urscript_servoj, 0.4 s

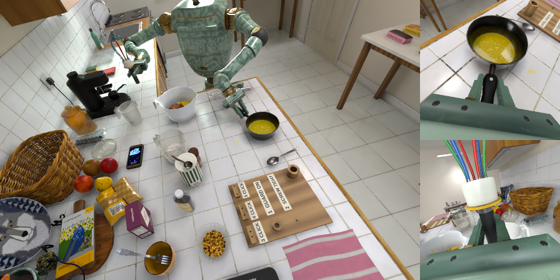R joints 67 65 -68 125 0 -50 -79, 634 -237 239, 97 24 0, 24 -97 1, 23. L joints 101 39 -113 80 83 -98 -38, 666 396 52, 32 60 -73, 88 -48 -1, 28. Torso joints 341. Base. Camera 1397 565 736, -58 -32 -75, -31 94 -16
servoj([1.1731, 1.1370, -1.1839, 2.1816, -0.0021, -0.8806, -1.3800]) # right
rq_move(203) # right
servoj([1.7611, 0.6881, -1.9762, 1.3995, 1.4437, -1.7134, -0.6596]) # left
rq_move(189) # left
set_torso([0.341])
set_base([0.000, 0.000, 0.0000])

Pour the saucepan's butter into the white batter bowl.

servoj([1.1731, 1.1379, -1.1834, 2.1821, -0.0018, -0.8804, -1.3794]) # right
rq_move(255) # right
servoj([1.7609, 0.6842, -1.9757, 1.3956, 1.4454, -1.7151, -0.6605]) # left
rq_move(254) # left
set_base([0.000, 0.000, -0.0002])
